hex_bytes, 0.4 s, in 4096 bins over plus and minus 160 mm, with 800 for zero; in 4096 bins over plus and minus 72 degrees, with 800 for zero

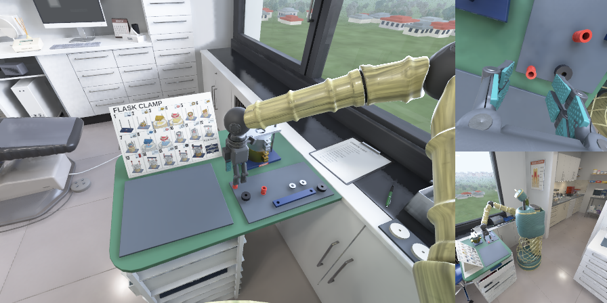R 31 568 545, 0 100 1, 36 1 -93, 64. Base. Head -5 40. Camera 656, 0 64 76, 100 0 0

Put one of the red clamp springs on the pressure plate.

7FA7FD8B3800800800B2C800800800800800
